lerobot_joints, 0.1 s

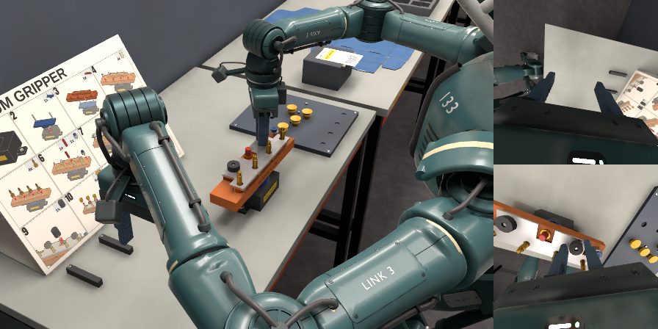R joints 88 23 -83 92 -91 97 -143, 467 -58 100, 0 0 -100, 54 -84 0, 31. L joints 89 67 -71 102 92 -108 -56, 435 362 171, 1 1 -100, 100 -2 1, 76. Torso joints 258. Base. Camera 76 758 699, 37 -71 -60, -89 -46 0
{"right_j1.pos": 88.3, "right_j2.pos": 22.5, "right_j3.pos": -82.9, "right_j4.pos": 92.0, "right_j5.pos": -91.3, "right_j6.pos": 96.6, "right_j7.pos": -143.3, "right_grip.pos": 28, "left_j1.pos": 88.9, "left_j2.pos": 67.0, "left_j3.pos": -70.6, "left_j4.pos": 101.8, "left_j5.pos": 92.3, "left_j6.pos": -108.1, "left_j7.pos": -56.2, "left_grip.pos": 69, "t1.pos": 258.0, "forward.pos": 0.0, "left.pos": 0.0, "turn_left.pos": 0.0}

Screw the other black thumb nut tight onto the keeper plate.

{"right_j1.pos": 88.4, "right_j2.pos": 22.5, "right_j3.pos": -83.0, "right_j4.pos": 92.0, "right_j5.pos": -91.2, "right_j6.pos": 96.6, "right_j7.pos": -161.5, "right_grip.pos": 18, "left_j1.pos": 88.9, "left_j2.pos": 67.0, "left_j3.pos": -70.6, "left_j4.pos": 101.8, "left_j5.pos": 92.4, "left_j6.pos": -108.0, "left_j7.pos": -56.2, "left_grip.pos": 69, "t1.pos": 258.0, "forward.pos": 0.1, "left.pos": -0.1, "turn_left.pos": 0.0}
